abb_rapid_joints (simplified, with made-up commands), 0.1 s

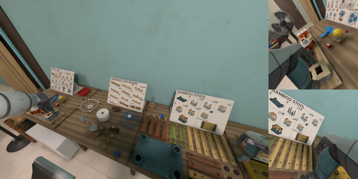R joints 20 90 -30 134 38 -65 79, 488 -427 1024, 0 0 -100, 94 -34 1, 50, tips 22 10 153, 22 106 154, 9 54 93. L joints 113 94 -138 77 52 -52 98, 378 957 878, 1 0 -100, -2 -100 0, 52, tips 21 -19 153, 34 -92 155, 9 -91 154. Torso joints 558. Base. Camera 125 29 1553, 76 27 -60, 34 -94 0
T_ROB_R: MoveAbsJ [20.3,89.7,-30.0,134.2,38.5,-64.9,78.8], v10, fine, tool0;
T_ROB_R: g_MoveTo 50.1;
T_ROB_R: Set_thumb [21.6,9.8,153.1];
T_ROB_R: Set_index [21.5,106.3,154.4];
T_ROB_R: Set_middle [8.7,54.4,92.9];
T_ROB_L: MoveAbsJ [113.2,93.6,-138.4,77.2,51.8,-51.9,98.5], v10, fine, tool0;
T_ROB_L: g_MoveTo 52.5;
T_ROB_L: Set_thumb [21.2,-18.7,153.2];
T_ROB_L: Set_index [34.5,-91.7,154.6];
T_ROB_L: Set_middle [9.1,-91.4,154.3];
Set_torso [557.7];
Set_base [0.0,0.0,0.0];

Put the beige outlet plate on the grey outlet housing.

T_ROB_R: MoveAbsJ [20.4,90.0,-29.9,134.4,38.5,-64.9,78.9], v30, fine, tool0;
T_ROB_R: g_MoveTo 49.8;
T_ROB_R: Set_thumb [21.6,9.9,153.1];
T_ROB_R: Set_middle [8.7,53.6,92.9];
T_ROB_L: MoveAbsJ [107.7,93.1,-133.9,76.7,52.3,-50.9,98.9], v300, fine, tool0;
T_ROB_L: g_MoveTo 37.8;
T_ROB_L: Set_thumb [22.3,-38.0,150.4];
T_ROB_L: Set_index [33.6,-82.1,152.8];
T_ROB_L: Set_middle [9.1,-81.9,152.2];
Set_torso [556.7];
Set_base [0.0,0.1,0.0];
